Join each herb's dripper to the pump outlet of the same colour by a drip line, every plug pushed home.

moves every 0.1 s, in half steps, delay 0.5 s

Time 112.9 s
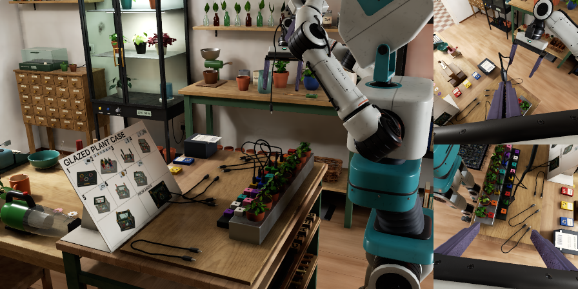C519 R566599701484588456407500536120e639571701 L567546657472574561591500542003e564534555

hold
hold
hold
hold
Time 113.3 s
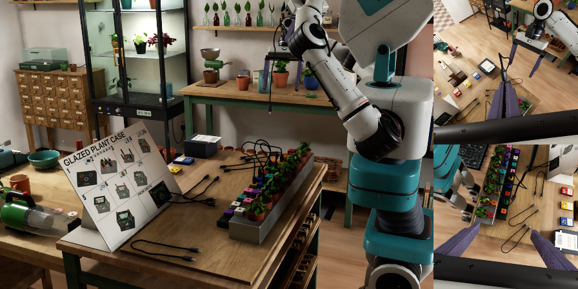C519 R566599701484588456407500536120e639571701 L567546657472574561591500542003e564534555

hold
hold
hold
hold
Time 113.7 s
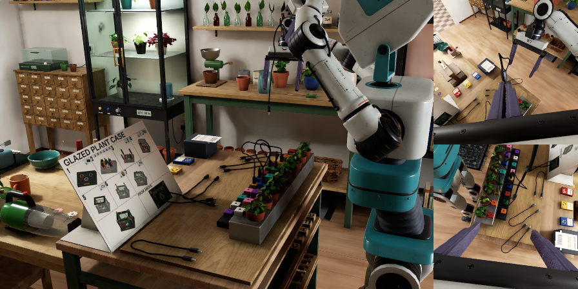C519 R566599701484588456407500536120e639571701 L567546657472574561591500542003e564534555

hold
hold
hold
hold
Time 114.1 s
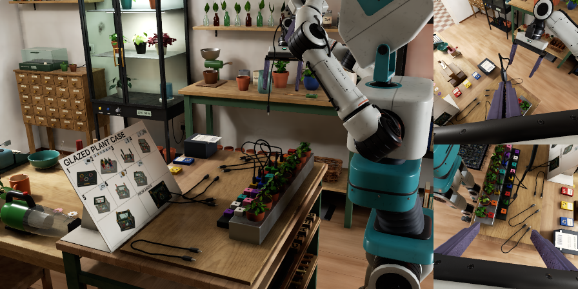C519 R566599701484588456407500536120e639571701 L567546657472574561591500542003e564534555

hold
hold
hold
hold
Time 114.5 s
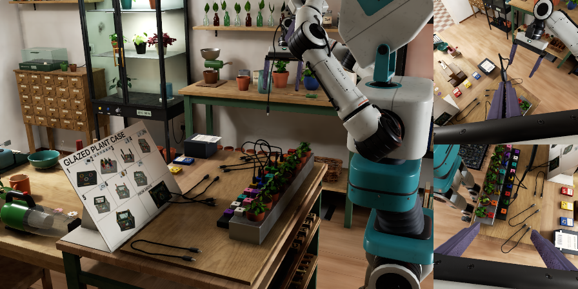C519 R566599701484588456407500536120e639571701 L567546657472574561591500542003e564534555

hold
hold
hold
hold
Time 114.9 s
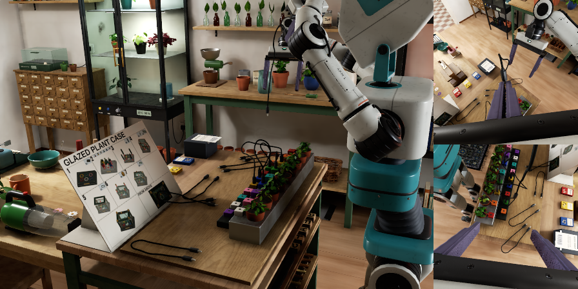C519 R566599701484588456407500536120e639571701 L567546657472574561591500542003e564534555

hold
hold
hold
hold
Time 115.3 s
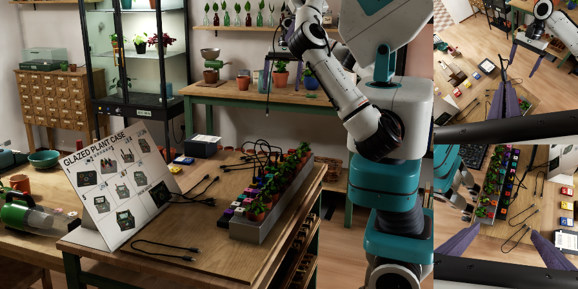C519 R566599701484588456407500536120e639571701 L567546657472574561591500542003e564534555

R492508489499500502460
R483518477495500502460
R469534461491500500460
R458546446490500502500
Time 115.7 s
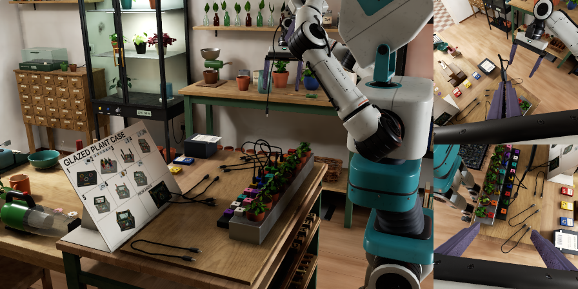C519 R566599701484588456407500536120e639571701 L567546657472574561591500542004e564534555

R457546436490500502460
R459538436490502502460e493516501
R466524437495500502460e492506498
R474512443497500501462e495502497
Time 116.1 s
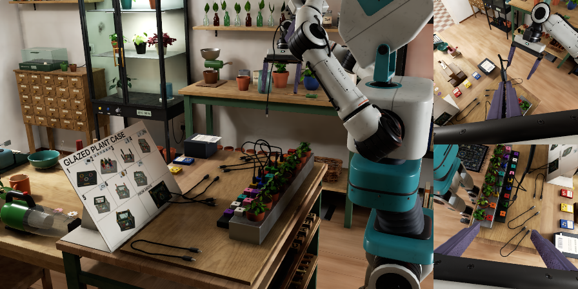C519 R562604696483587453407501536104e638574702 L567546657472574561591500542004e564534555

R481504451
R485500460
R490500472
R492498485
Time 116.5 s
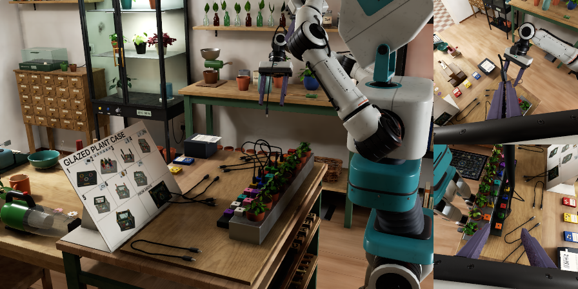C519 R553612682482584448407502536051e636578702 L566546657472574561591500542004e564534555

R497498494
hold
hold
R500500500499500502466
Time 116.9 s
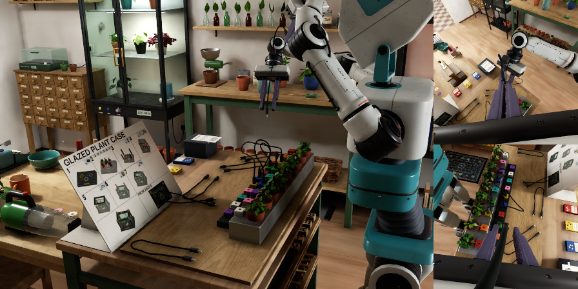C519 R550613673482583448407503536034e634578701 L567546657472574561591500542004e564534555

hold
R500500500500500500500
hold
hold
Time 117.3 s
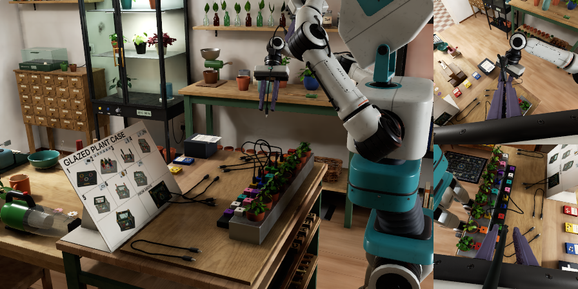C519 R549612672482583448407503536034e633577701 L567546657472574561591500542004e564534555

hold
hold
hold
R500500500500500500511
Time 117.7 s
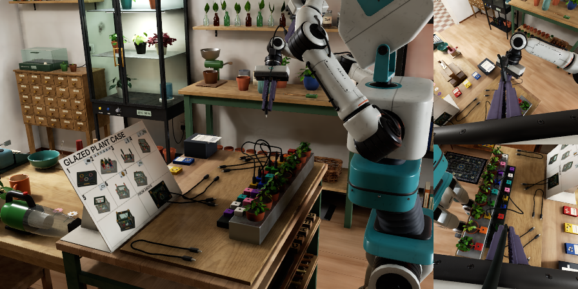C519 R549612672482583447407502536011e633578701 L567546657472574561591500542004e564534555

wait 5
R500500500497500501500
R500500500492500503500
R502500501484500505500
R502500501477500508500
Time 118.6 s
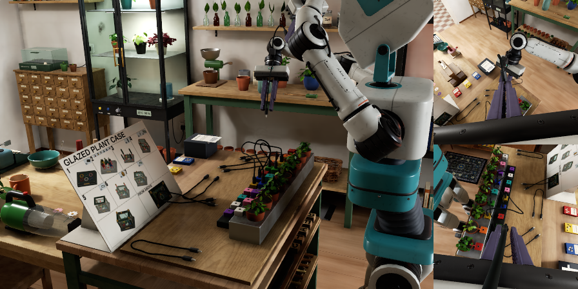C519 R549612672482583447407502536022e633578701 L567546657472574561591500542004e564534555

R500500500479502509500
R500498500483502507500
R500498500489500503500 L500500500
hold
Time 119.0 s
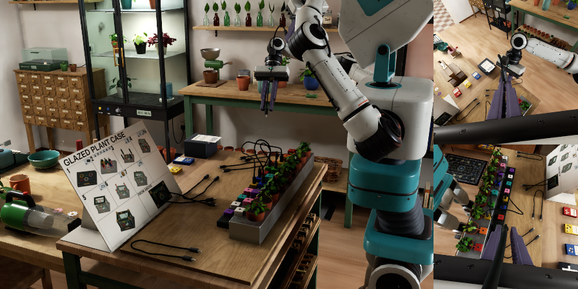C519 R549612672481580444407503536022e635580702 L567546657472574561591500542004e564534555

hold
hold
R500500500500500500478
hold
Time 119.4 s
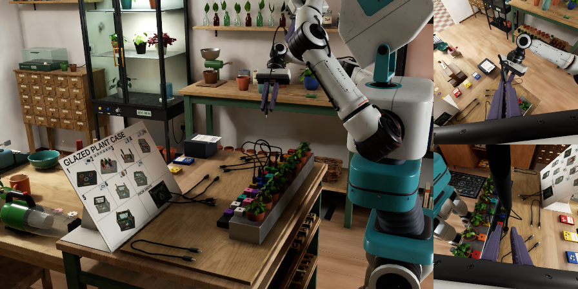C519 R550612672476570433407503536022e637583703 L567546657472574561591500542004e564534555

hold
hold
hold
hold
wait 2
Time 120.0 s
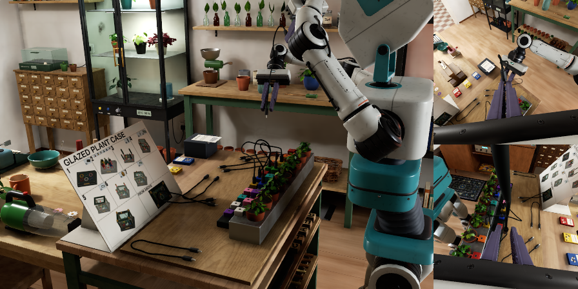C519 R550612672476570432407503536022e637583703 L567546657472574561591500542004e564534555

R504508502502500501500 L496506498
R506522506 L492516498503498499500
R510540512503500499500 L487532495504496500500
R513558518505500498500e520512504 L480546494504494500500
R515570519507500499500e522512505 L475562491505492498500
R514576516507500499500 L470574489508492497500
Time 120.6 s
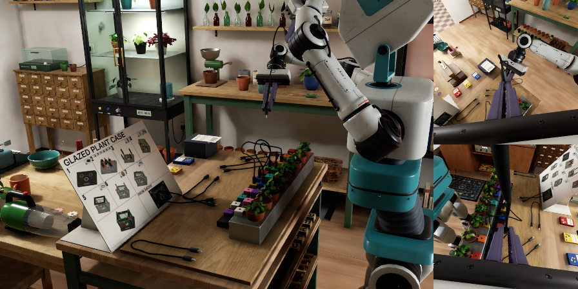C519 R550613672476570433407502536011e638584703 L566546657472574561591500542004e563534555

R511580510508500497500 L465584488510490498500e453526461
R505580503508500497500 L464588488510490498500
R505578498507500499500 L465586486510490498500
R505574496506500501500 L466586487510490498500
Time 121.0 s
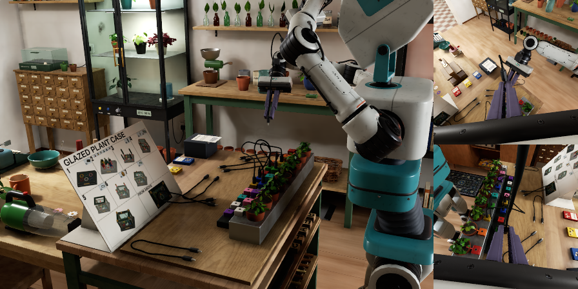C519 R553625676476572435407501536011e641587704 L562556656469572563589498546004e555538550

R507560488 L468584488510490498500
R509544480e511504501 L470578489510492498500
R510528473e511500501 L473566490507494499500
R510514472 L480552491504494500500
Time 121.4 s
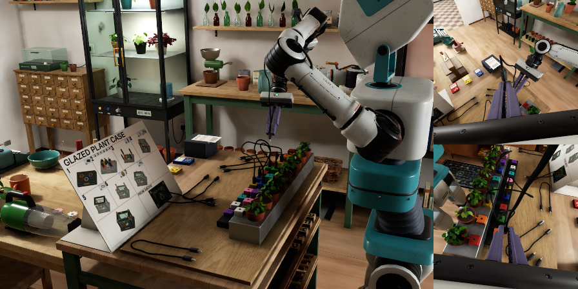C519 R554643677477576439407501536011e644592704 L554575653465567566585493552004e545544542

R511508479 L485534494503494499500
R507504488 L490520497503496499500
R501502494 L496510498
hold
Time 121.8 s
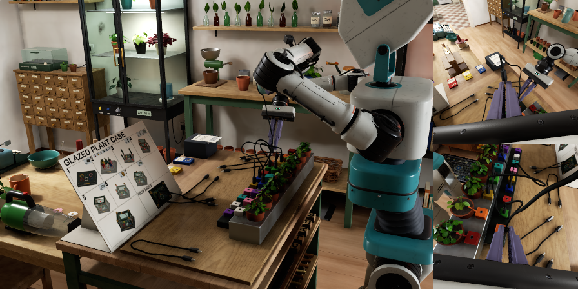C519 R556653672477577440407500536011e646594705 L548593651462562568581488557004e538552538

hold
hold
R501504498
R499508497
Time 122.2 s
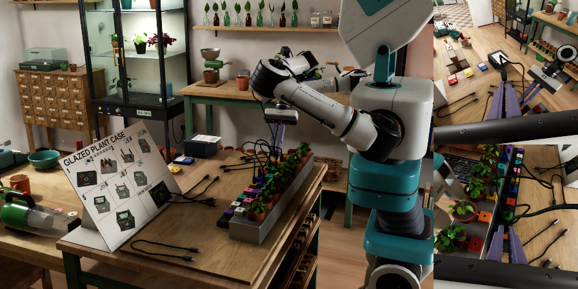C519 R557654669477577440407500536011e648595705 L546598650460561569580486559004e536555537

R501512498
R500514500
R500512500
R500510500
R500508500
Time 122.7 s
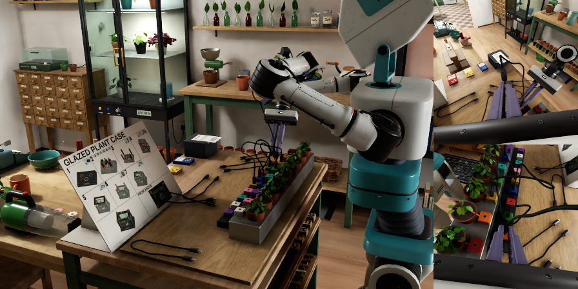C519 R557655669477577440407500536011e648595705 L545598650460561569580486559004e536555537

R500506500501500498500
hold
hold
R501512498
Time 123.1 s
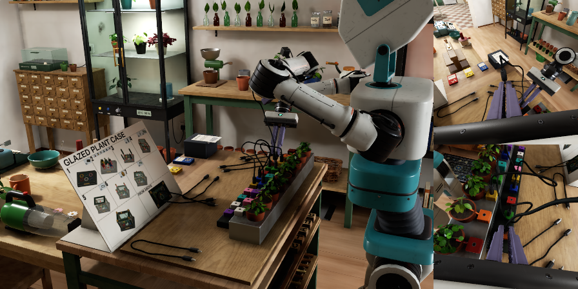C519 R557657669477577440407499536011e647596705 L546598650460561569580486559004e536555537

R501520498
R501522498
R500522500
R500522500
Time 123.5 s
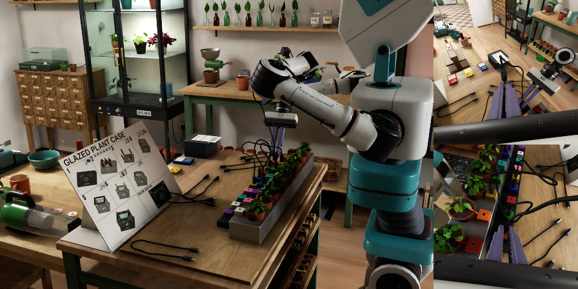C519 R557658669477577440407500536011e647596705 L546598650460561569580486559004e536555537

R500522500
R500524500
R501522498
R502516501 L496502503
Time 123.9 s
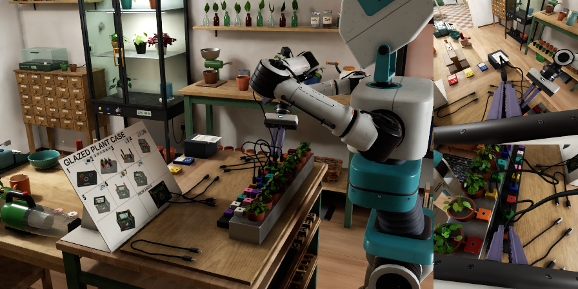C519 R557659669477576440407500536011e647597705 L546598650460561569580486559004e536555537

R502510501
R502508501
hold
hold
R500502500
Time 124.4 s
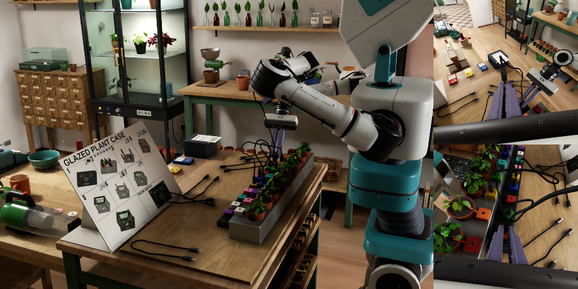C519 R557659669476576439407500536011e647597705 L546598650460561569580486559004e536555537

R502498501503500499510
R502498501501500498509
hold
R500498500500500500500
R500498500
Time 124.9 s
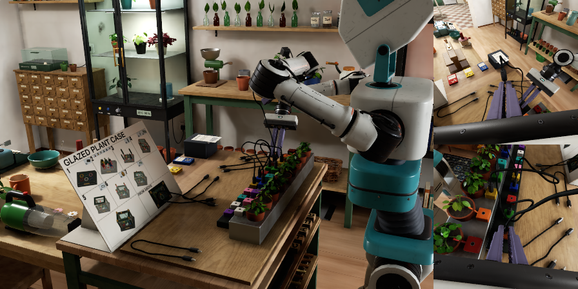C519 R557659669477576440407500536011e647597705 L545598650460561569580486559004e536555537

hold
hold
R503494504
R504488509
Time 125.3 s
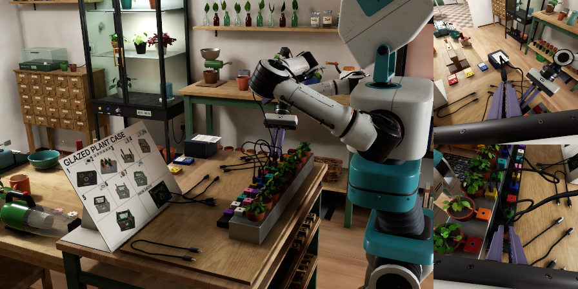C519 R557659669477577440407500536020e647597705 L545598650460561569580486559004e536555537

R508474520
R512462529500500500512
R514446534501500498500
R513434536500502496500e504474502
R511422531499504488500e494470499 L498506504502500501500
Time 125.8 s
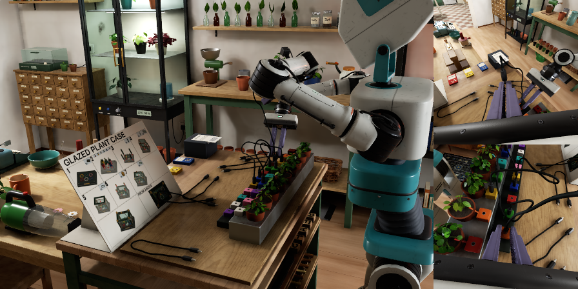C519 R558658669477577440407500536020e648596705 L545598650460561569580486559004e536555537

R508414523499506481500e481468497 L499514511
R498412508500510475500e460464495 L500526518503498499500
R486414497501512469500e436458489 L498534526505496498500
R473418488501512464500 L497544535507494499500
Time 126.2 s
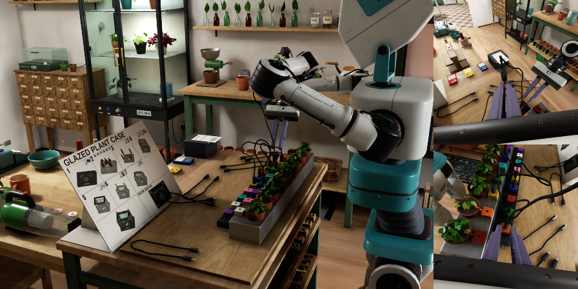C519 R560648676478577441407501536020e650592705 L545598650460561569580486559004e536555537

R460424481503514465500 L497552539507494499500
R455434474502512470500 L499548536507496499500
R455446469503510477500 L498538529504496500500
R463462471503506486500 L499526520504498500500e505512521
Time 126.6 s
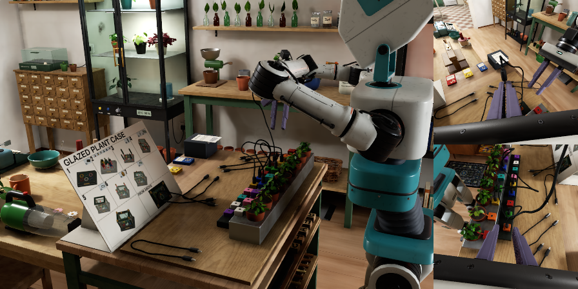C519 R561629680486580442411515542032e641584704 L545602653459560569579485559004e536558541

R473478474501504494500 L501516512e503506511
R483492482499502497500 L502508505
R490498488
hold
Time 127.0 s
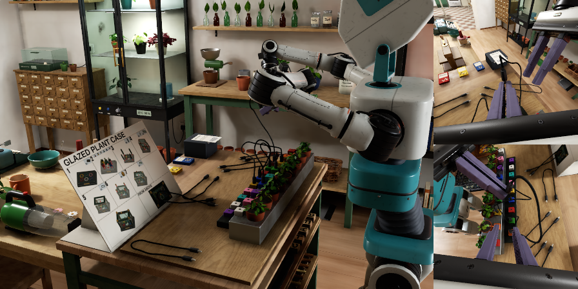C519 R552613675501582443422536551032e621575696 L545613661457557570577482561004e536564550

L500498500500498500500
R500502500
L500500500500500500500
hold
